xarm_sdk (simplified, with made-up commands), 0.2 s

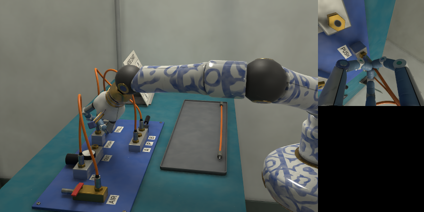R 727 17 82, 53 -50 -68, 50 -47 73, 2, tips 0 -5 130, 9 4 134, -10 5 134. Base. Camera 385 995 497, 15 -93 -34, -99 -15 0
arm.set_servo_cartesian([727.3, 16.8, 82.4, 133.1, -0.3, 46.8])
arm.set_gripper_position(10)
arm.move_thumb(0.0, -5.4, 129.7)
arm.move_index(9.2, 4.4, 133.5)
arm.move_middle(-9.8, 4.6, 133.8)
base.move(0.0, 0.0, 0.0)

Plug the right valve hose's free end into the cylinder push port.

arm.set_servo_cartesian([728.2, 16.6, 67.1, 133.4, -0.1, 46.8])
arm.set_gripper_position(0)
arm.move_thumb(0.0, -0.5, 126.1)
arm.move_index(-6.7, -4.2, 120.5)
arm.move_middle(6.1, -3.0, 121.6)
base.move(0.0, 0.1, 0.0)
